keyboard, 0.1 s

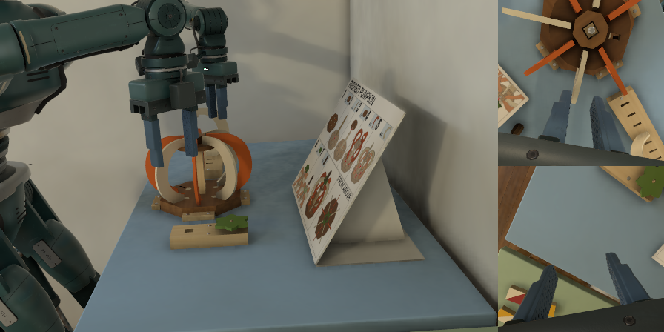R -130 226 830, 0 100 1, 69 -1 72, 58. L -89 256 1278, 0 100 0, -71 0 70, 24. Base. Camera 455, -2 29 96, 100 6 0

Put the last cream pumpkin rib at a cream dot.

L> a3 r5 w21 e3
